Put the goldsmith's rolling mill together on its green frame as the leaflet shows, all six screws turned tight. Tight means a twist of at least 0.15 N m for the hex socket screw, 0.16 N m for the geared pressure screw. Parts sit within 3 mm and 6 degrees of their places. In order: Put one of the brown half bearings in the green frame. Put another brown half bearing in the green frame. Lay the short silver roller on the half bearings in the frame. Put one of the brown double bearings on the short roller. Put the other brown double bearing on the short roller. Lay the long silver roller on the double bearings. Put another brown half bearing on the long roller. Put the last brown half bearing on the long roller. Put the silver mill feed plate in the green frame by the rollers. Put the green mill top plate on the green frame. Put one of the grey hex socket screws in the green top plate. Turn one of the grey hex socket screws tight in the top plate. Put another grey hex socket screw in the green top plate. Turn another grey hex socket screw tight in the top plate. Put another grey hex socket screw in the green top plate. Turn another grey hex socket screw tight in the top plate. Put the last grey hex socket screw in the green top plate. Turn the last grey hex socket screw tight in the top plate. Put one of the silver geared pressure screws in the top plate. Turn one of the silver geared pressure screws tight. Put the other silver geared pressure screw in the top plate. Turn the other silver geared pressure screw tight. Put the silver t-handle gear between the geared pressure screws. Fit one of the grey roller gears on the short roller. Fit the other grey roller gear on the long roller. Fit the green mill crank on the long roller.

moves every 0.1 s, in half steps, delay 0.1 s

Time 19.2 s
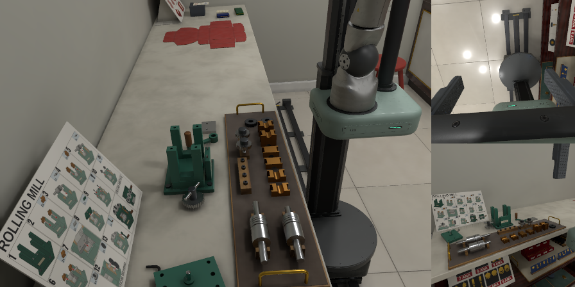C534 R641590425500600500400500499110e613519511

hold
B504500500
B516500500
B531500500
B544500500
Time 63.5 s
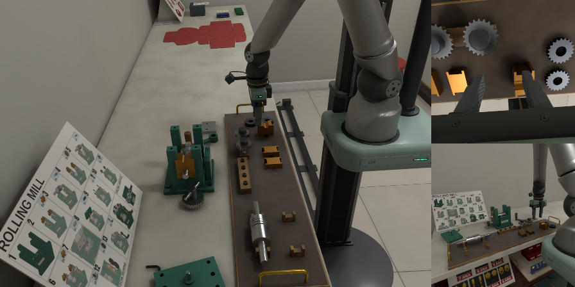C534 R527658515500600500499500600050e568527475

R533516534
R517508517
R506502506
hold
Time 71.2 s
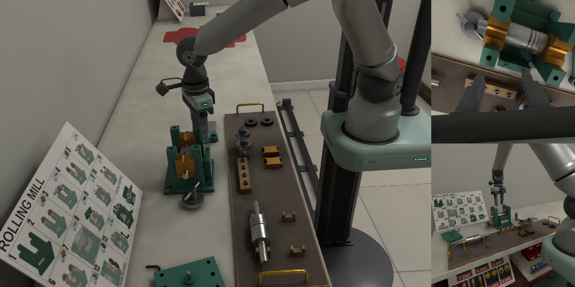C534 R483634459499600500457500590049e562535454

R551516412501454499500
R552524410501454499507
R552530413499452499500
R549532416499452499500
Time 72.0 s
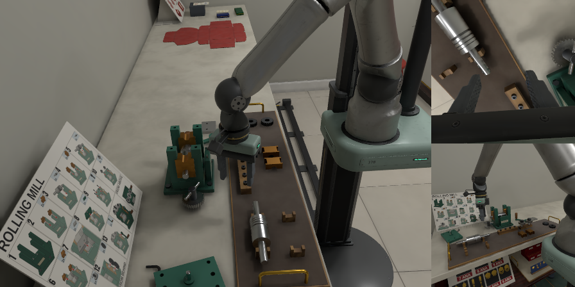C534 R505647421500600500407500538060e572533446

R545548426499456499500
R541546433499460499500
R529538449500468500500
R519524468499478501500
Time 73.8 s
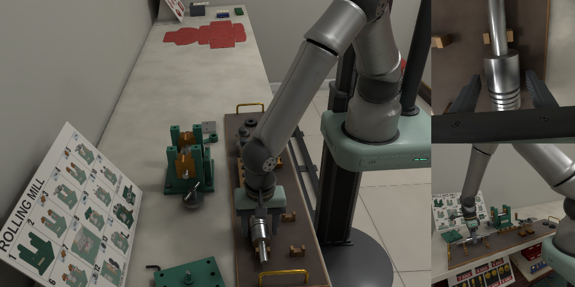C534 R516672403500600500400500499060e567544432

R500500500
hold
R500500500500500500460
R500500500500500500460
R500500500500500500460
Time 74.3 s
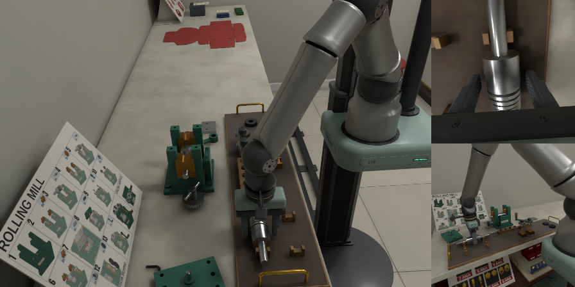C534 R516672403500600500400500499049e567544432

R500500500500500500490
R500498500500500500490
R500490500500500500490
R500480500
R496458504
R491438511
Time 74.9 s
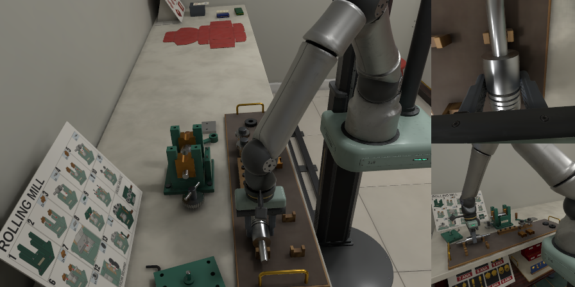C534 R516671403500600500400500499043e567544432

R483416525
R473408538
R464412549
R461420555
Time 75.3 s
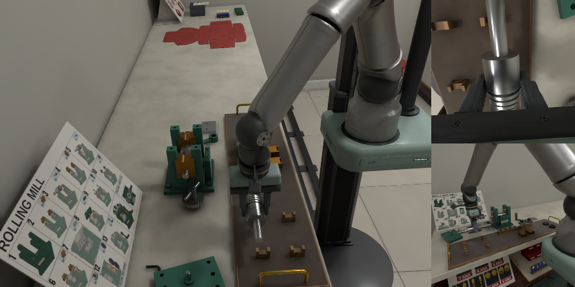C534 R512656408500600500400500499043e572536440

R457426559
R454432564
R450442571
R448450576
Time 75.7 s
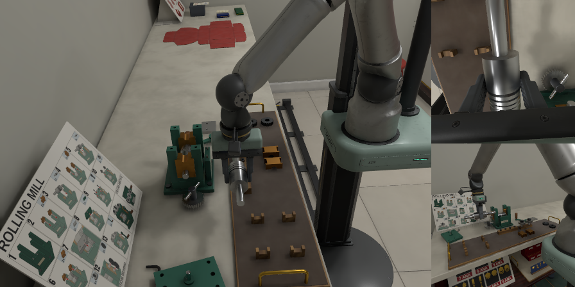C534 R503640421500600500400500499043e573531450

R445458576
R444468577
R442478581
R444486583
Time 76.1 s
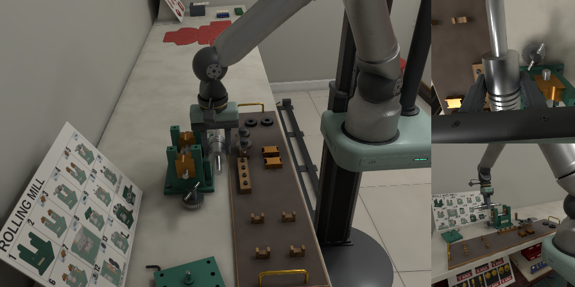C534 R491632438500600500400500499043e569531456

R442494581
R442502581
R444514580
R449522574
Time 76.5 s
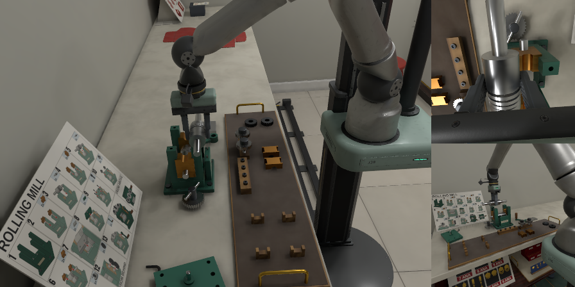C534 R478632456500600500400500499043e560534460

R461524557
R474518536
R490508515
hold
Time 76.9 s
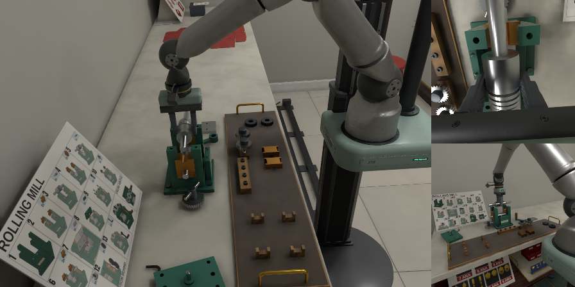C534 R470638469500600500400500499043e551539464

hold
R500492500
R500494500
R500506500
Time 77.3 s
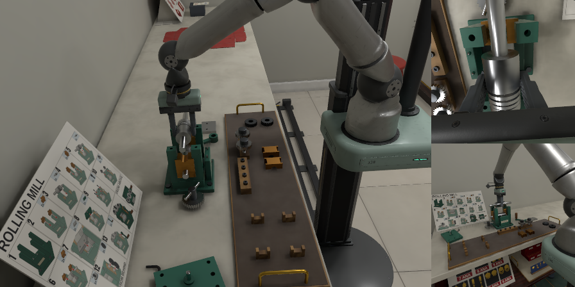C534 R469639469500600500400500499043e550540464

R500518500
R500522500
R501518501
R503512500
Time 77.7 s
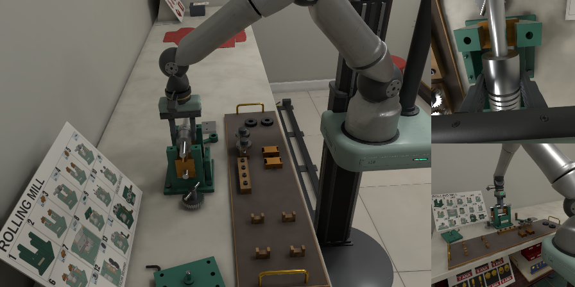C534 R469644469500600500400500499043e549541464

R501510501
R500514500
R500518500
R500512500
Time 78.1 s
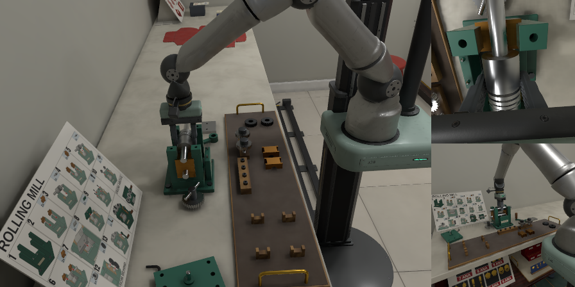C534 R469648469500600500400500499043e547543463

R500504500
hold
hold
R501500499500500500510
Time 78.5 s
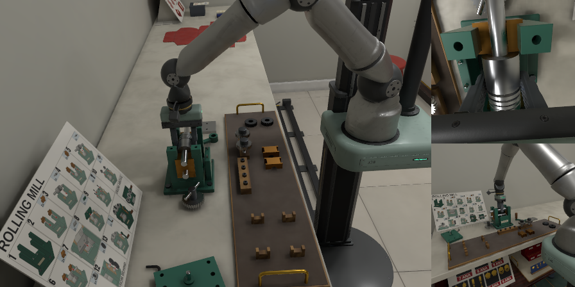C534 R469651469500600500400500499043e546544463

R501500501500502500507
hold
R500502500500500500500
hold
hold
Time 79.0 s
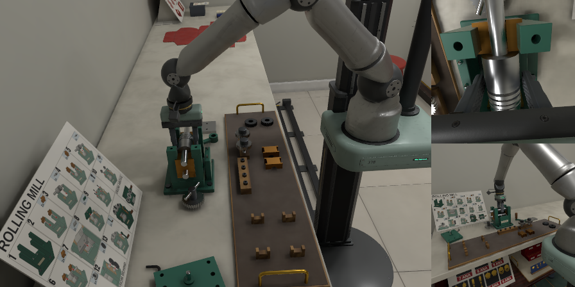C534 R469650469500600500400500500050e546544463

hold
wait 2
R500490500e506498494
R503478500e510492496
R503462500e517484500
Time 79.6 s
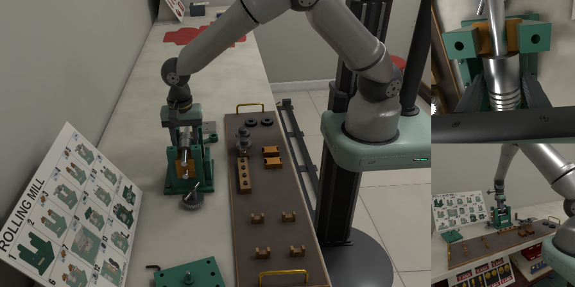C534 R469649469500600500400500500050e546544463

R507450502500504500500
R525450503504518499500
R549458508510534499500
R575476511514550497500
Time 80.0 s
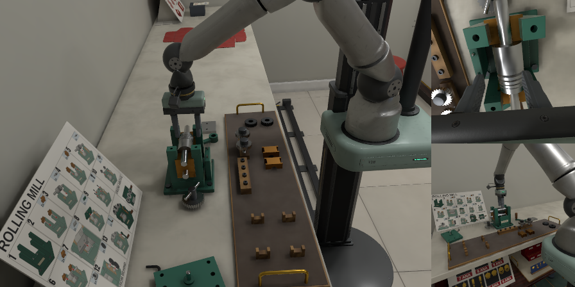C534 R473639470500600502400500509050e552539462

R595492514517562495500
R603510514519568490500
R604526513517570489500
R600542511517572486500
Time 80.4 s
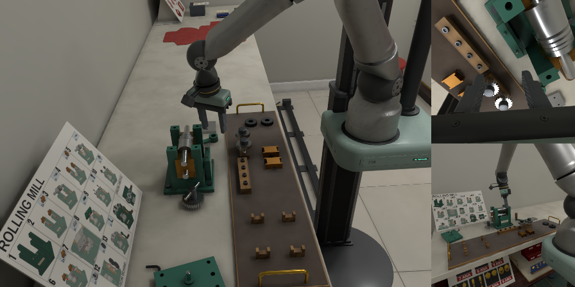C534 R494639473508599513416500554050e564532458

R596552510514572483500
R588562507512570483500
R582568507510570482500
R573572504507568482500e458538468
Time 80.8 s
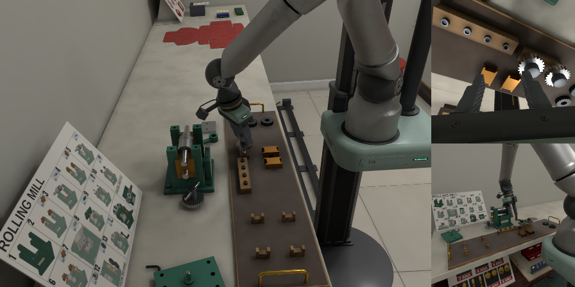C534 R514651474527595513455500590050e565534452

R562570501504562482500
R544554499503546486500
R527536499500530492500
R514518500499514496500
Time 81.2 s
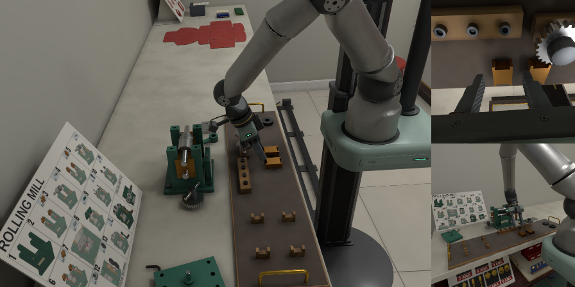C534 R526664475541591502495500600050e556542447

hold
R500500500500500500500
hold
R500500500
R503508500
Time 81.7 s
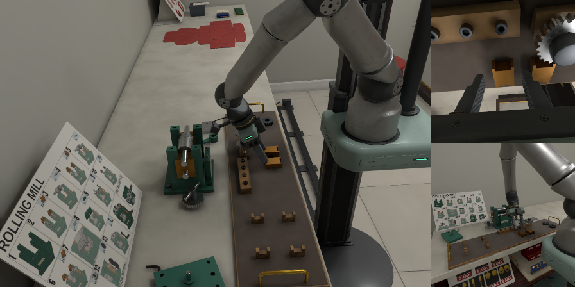C534 R527666475542591500499500600050e554543447

R508516500
R511522500
R511526500
R508522500
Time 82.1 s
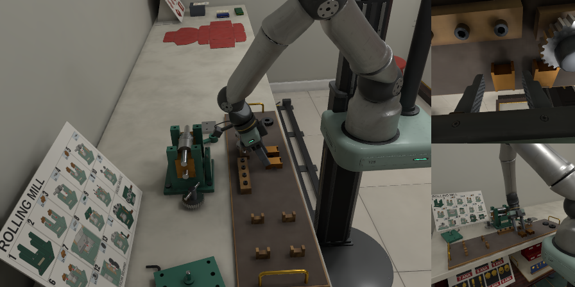C534 R529670475542591500499500600050e552545447

R506512500
hold
hold
hold
R500500500500500500460
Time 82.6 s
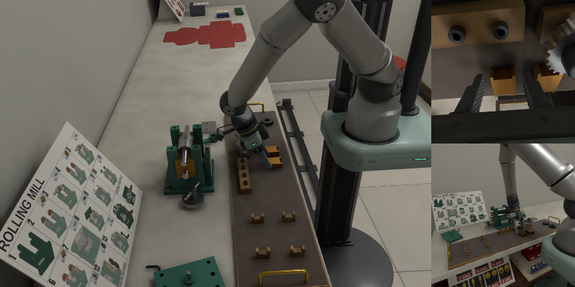C534 R530672475542591500499500600050e551546446

R500500500500500500460
R500500500500500500460
R500500500500500500490
R499496499500500500490
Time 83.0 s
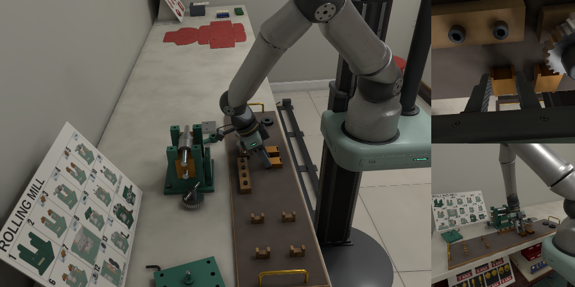C534 R530672475542591500499500600033e551546446

R496486499500500500490
R483466494
R462446490
R445432484
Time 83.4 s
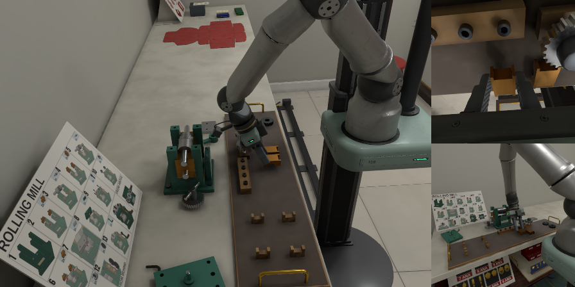C534 R527667474542591500499500600033e553544447

R437428481
R432428479
R430432479
R427436479
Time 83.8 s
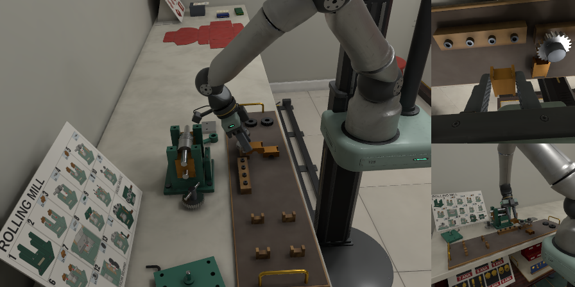C534 R513651469542591500499500600033e556541448

R425438478
R421442476
R420448475
R415456473
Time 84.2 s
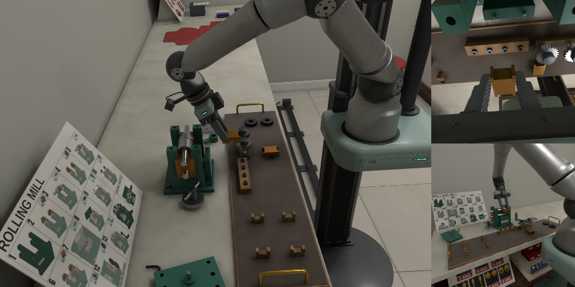C534 R496638464542591501499500600033e552544448

R411466475
R408480475
R408498472e435576505
R420510475
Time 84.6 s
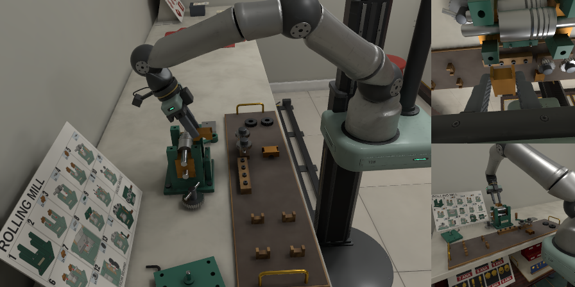C534 R476631459542591501499500600033e541554449

R439516481
R465512490499502501500
R487508496
R499502499
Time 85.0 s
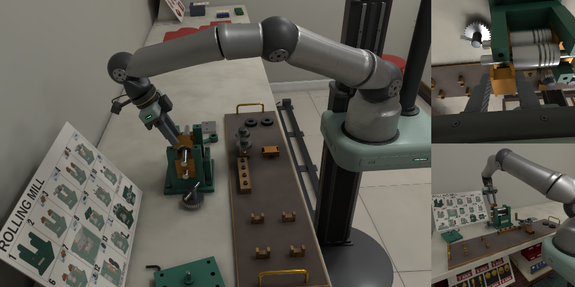C534 R465634455542591500500500600033e530568451

hold
hold
R500506500
R499512501
R500512500500500497500
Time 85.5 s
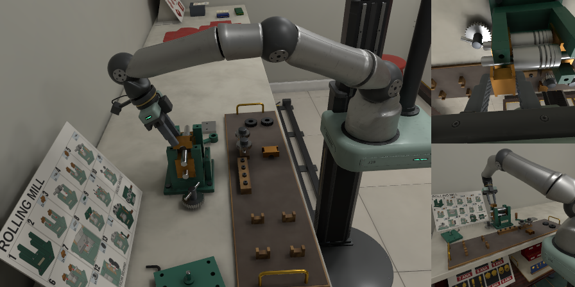C534 R465634455542591500500500600033e530568451

R500510500
R500516500
R500524500
R500526500
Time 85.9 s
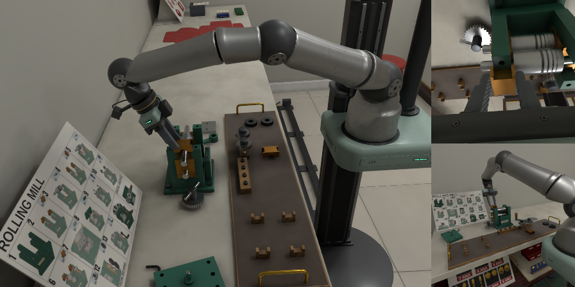C534 R465638455543590500500500600033e529570451

R500522500
R500516500
R500510500
hold
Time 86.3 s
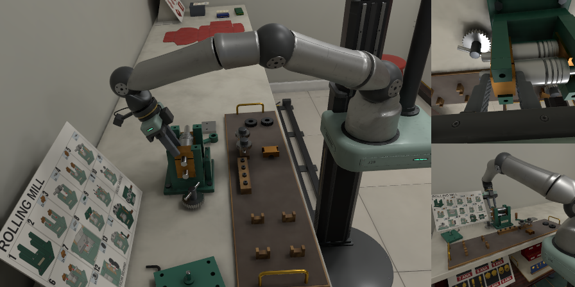C534 R465643455543590500500500600033e528572451

hold
R500500500500500500510
R500500500500500500507
hold
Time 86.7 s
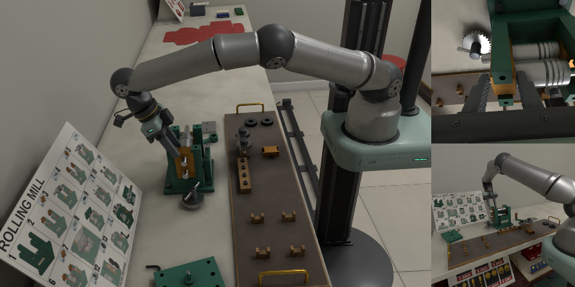C534 R465643455543590500500500600043e528572451

hold
hold
hold
R501488501
R507474504
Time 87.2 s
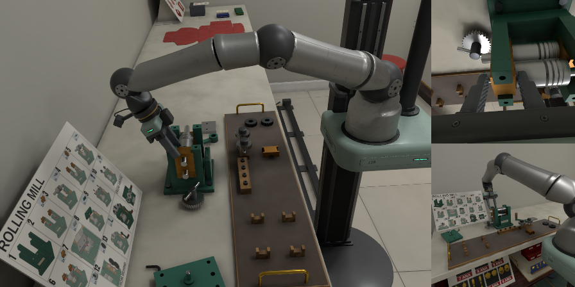C534 R465643455543590500500500600040e528572451

R527462516
R549460528
R572470539
R584488546500500500504
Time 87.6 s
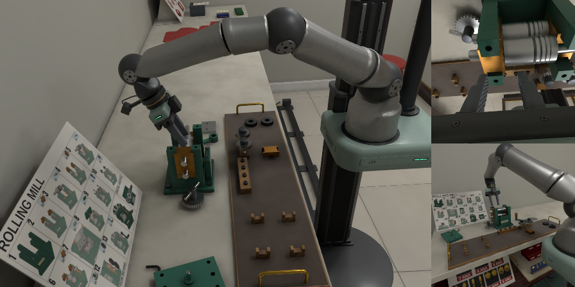C534 R471636458543590500500500600040e534563450

R590502552e559434495
R590512552500500500509
R588522551
R587530549
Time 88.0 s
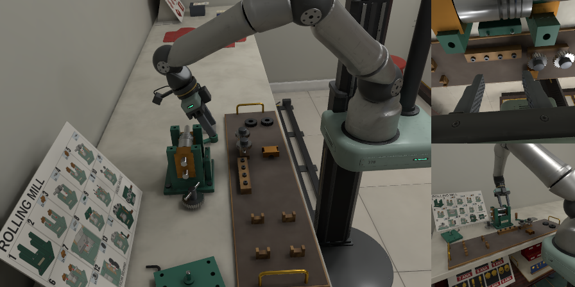C534 R492637470542591499500501600050e546548450

R584538549501498499500
R580546545
R576554543
R572562542
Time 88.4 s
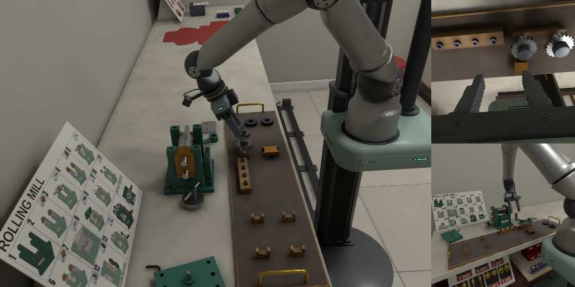C534 R509645480542591500499501600050e554541453

R565570538501500501500
R556574532
R542562523
R528544517
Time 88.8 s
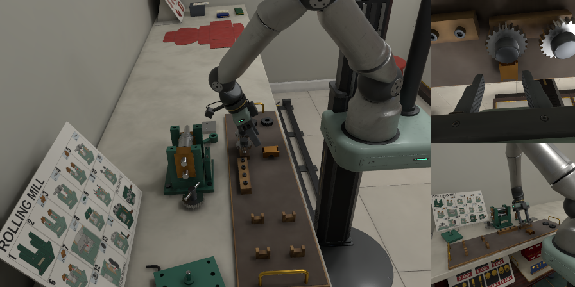C534 R524661489542591500499500600050e552542454

R515522507
hold
hold
hold
R503508500
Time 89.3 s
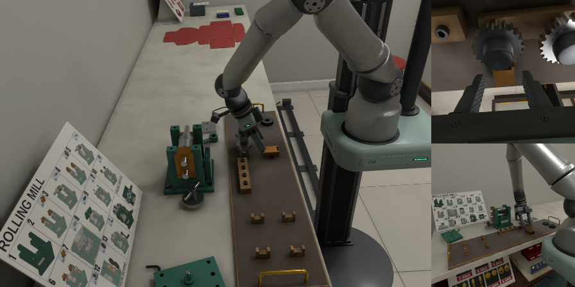C534 R527666490542591500499500600050e549544455

R507518502
R511524500
R513526502e487516493
R508520500
